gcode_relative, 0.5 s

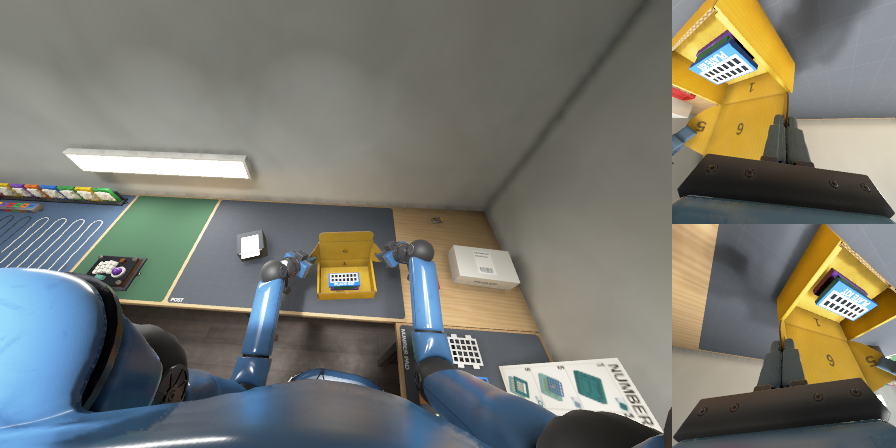R 578 -88 165, 37 41 -83, -76 65 -2, 6. L 522 178 156, 66 -30 -69, 44 90 2, 6. Base. Camera 105 12 925, 62 10 -78, 16 -99 0

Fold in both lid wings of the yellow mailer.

T1 G91 G1 X-14.6 Y12.5 Z-2.7 A2.0 B-1.8 C-19.4 S0.0
T2 G91 G1 X-8.1 Y-16.8 Z-2.2 A-1.0 B-2.2 C19.2 S0.0
